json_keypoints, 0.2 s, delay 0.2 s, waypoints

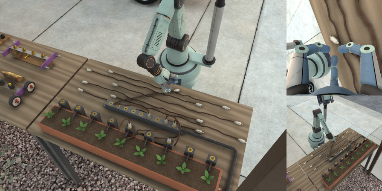R 288 86 905, -31 49 -82, 42 -70 -58, 22, tips 0 -19 133, 16 10 132, -17 10 132. Base. Camera 1166 354 1908, -57 -30 -77, -42 90 -3
{"arm": {"points": [325.2, 27.4, 1003.5, 279.2, 100.6, 917.7, 297.2, 70.9, 893.2], "thumb": [0.0, -19.0, 132.5], "index": [16.3, 9.8, 132.4], "middle": [-17.0, 9.9, 132.4]}, "base": [0.0, 0.0, 0.000]}

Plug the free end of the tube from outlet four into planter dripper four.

{"arm": {"points": [324.6, 29.7, 1001.4, 278.7, 102.7, 915.3, 296.8, 72.8, 890.9], "thumb": [0.0, -19.1, 132.8], "index": [17.3, 9.9, 132.5], "middle": [-17.4, 9.8, 132.7]}, "base": [0.3, 0.0, 0.000]}
